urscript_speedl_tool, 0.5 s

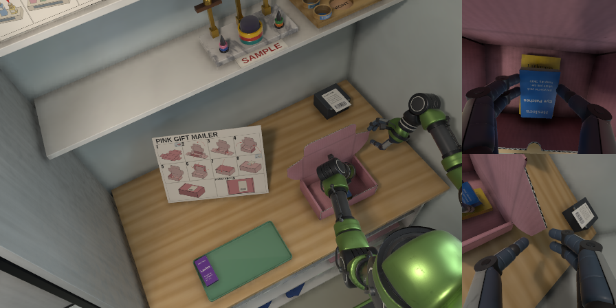R 366 1242 861, -53 74 41, 8 -44 89, 32, tips 0 -25 145, 12 24 147, -12 24 146. L 220 1357 727, -9 98 19, 92 0 40, 54, tips 0 36 145, 12 -36 147, -12 -35 147. Base. Camera 1411, -12 83 55, 99 14 0

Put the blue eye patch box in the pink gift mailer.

speedl(in_tool([0.000, 0.000, 0.000, 0.00, 0.00, 0.00]), a=5) # right
rq_move(190) # right
set_thumb([0.000, 0.000, 0.000]) # right
set_index([0.000, 0.000, 0.000]) # right
set_middle([0.000, 0.000, 0.000]) # right
speedl(in_tool([-0.002, 0.000, 0.007, 0.00, 0.00, 0.00]), a=5) # left
rq_move(171) # left
set_thumb([0.000, 0.033, 0.006]) # left
set_index([0.000, -0.031, 0.005]) # left
set_middle([0.000, -0.029, 0.004]) # left
set_base([0.000, 0.000, 0.000])
